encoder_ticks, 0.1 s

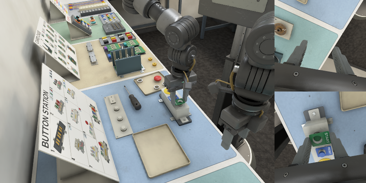R joints 84 -5 -109 94 -72 -7 115, 420 21 89, 0 0 -100, 96 -29 0, 41. L joints 101 40 -117 110 -69 1 -117, 486 293 171, 0 0 -100, -100 10 0, 56. Torso joints 862. Base. Camera 862 434 617, -41 -67 -62, -82 57 -8
3006,1994,807,3118,1231,1969,3361,41,3194,2501,720,3300,1268,2062,717,56,862,0,0,2048

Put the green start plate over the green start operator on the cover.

3006,1991,791,3115,1251,1965,3360,36,3199,2502,721,3303,1264,2066,719,56,858,0,0,2048
